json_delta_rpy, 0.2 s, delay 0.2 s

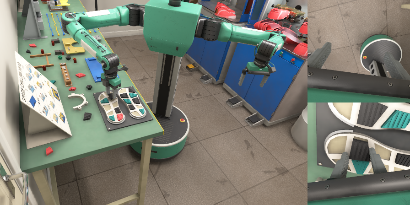R 553 -202 914, 0 0 -100, 44 90 0, 43. L 346 527 1053, 0 0 -100, 29 -96 0, 110. Base. Camera 1475 225 1700, -76 -15 -63, -27 96 9

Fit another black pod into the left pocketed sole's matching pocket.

{"right": {"position": {"x": 0.2, "y": -0.2, "z": -6.3}, "rotation": {"roll": 0.1, "pitch": -0.2, "yaw": -0.3}, "grip": 0.28}}
